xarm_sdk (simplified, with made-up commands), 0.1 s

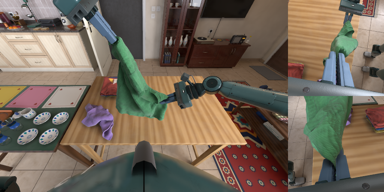R 448 -86 1057, 10 84 -53, 98 1 20, 3. L 447 93 1331, 16 -52 -84, -98 0 -18, 4. Base. Head 0 45. Camera 111 0 1428, 71 0 -71, 0 -100 0
right.set_servo_cartesian([448.4, -86.0, 1056.7, 159.4, -55.5, 107.8])
right.set_gripper_position(26)
left.set_servo_cartesian([446.7, 93.2, 1331.2, -167.9, -30.7, -96.2])
left.set_gripper_position(29)
base.move(0.0, 0.0, 0.0)
head.move(0.0, 45.1)

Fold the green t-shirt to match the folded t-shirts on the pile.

right.set_servo_cartesian([450.4, -65.7, 1034.5, 151.3, -60.8, 115.7])
right.set_gripper_position(0)
left.set_servo_cartesian([447.7, 86.1, 1332.3, -167.9, -30.2, -96.2])
left.set_gripper_position(0)
base.move(0.1, 0.1, 0.0)
